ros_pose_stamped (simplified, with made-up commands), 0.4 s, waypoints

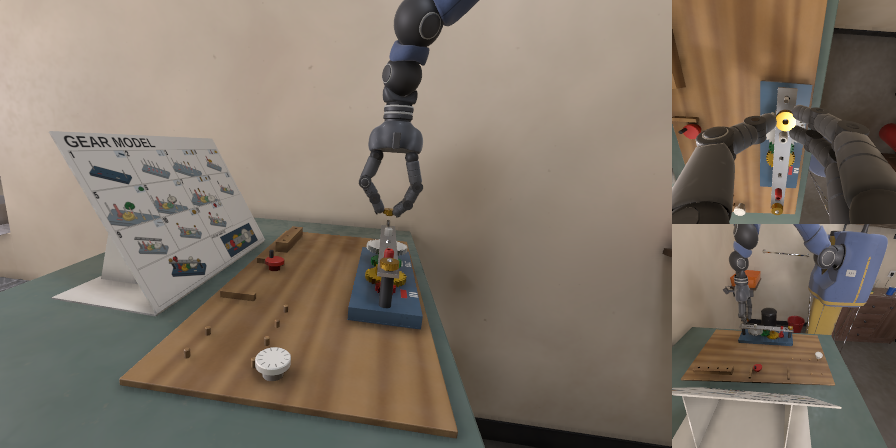R 449 -749 148, 0 0 -100, -100 9 0, 18, tips 0 -21 177, 15 20 179, -15 18 178. Base. Camera 543 -32 272, 3 -97 -24, -100 -4 6
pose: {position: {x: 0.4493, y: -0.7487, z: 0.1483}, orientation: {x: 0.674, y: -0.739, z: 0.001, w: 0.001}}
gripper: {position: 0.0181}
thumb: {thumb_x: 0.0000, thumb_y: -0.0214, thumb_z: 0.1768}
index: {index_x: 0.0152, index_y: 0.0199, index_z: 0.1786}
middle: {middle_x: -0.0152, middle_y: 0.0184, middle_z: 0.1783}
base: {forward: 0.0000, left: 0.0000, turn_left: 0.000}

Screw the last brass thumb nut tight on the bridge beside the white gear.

pose: {position: {x: 0.4493, y: -0.7487, z: 0.1463}, orientation: {x: 0.673, y: -0.739, z: 0.001, w: 0.001}}
gripper: {position: 0.0035}
thumb: {thumb_x: 0.0000, thumb_y: -0.0172, thumb_z: 0.1756}
index: {index_x: 0.0152, index_y: 0.0168, index_z: 0.1778}
middle: {middle_x: -0.0152, middle_y: 0.0161, middle_z: 0.1783}
